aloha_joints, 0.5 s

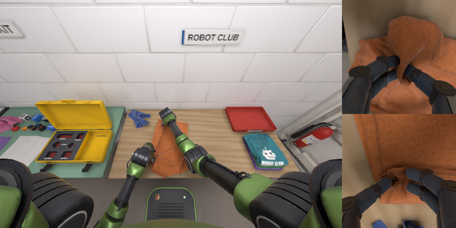R joints -27 29 61 -21 -53 -135, 656 59 31, 3 15 -99, -99 14 -1, 20, tips 0 -19 145, 12 18 146, -12 18 146. L joints -22 -26 131 -13 -67 -152, 349 122 77, 0 -10 -99, 100 5 0, 0, tips 0 11 146, 12 -5 148, -12 -5 147. Torso joints 657. Base. Head 0 52. Camera 108 1 856, 61 0 -79, 0 -100 0
[-0.389, -0.446, 2.289, -0.224, -1.176, -2.648, 0.00, 0.000, 0.011, 0.146, 0.012, -0.005, 0.148, -0.012, -0.005, 0.147, -0.476, 0.510, 1.057, -0.361, -0.924, -2.351, 0.16, 0.000, -0.019, 0.145, 0.012, 0.018, 0.146, -0.012, 0.018, 0.146, 0.657, 0.000, 0.000, 0.000, 0.001, 0.908]

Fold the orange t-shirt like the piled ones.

[-0.389, -0.446, 2.289, -0.225, -1.176, -2.647, 0.00, 0.000, -0.010, 0.136, 0.012, 0.011, 0.140, -0.012, 0.008, 0.140, -0.467, 0.489, 1.151, -0.331, -0.985, -2.377, 0.13, 0.000, -0.015, 0.143, 0.012, 0.014, 0.145, -0.012, 0.014, 0.145, 0.657, 0.000, 0.000, 0.000, 0.001, 0.909]
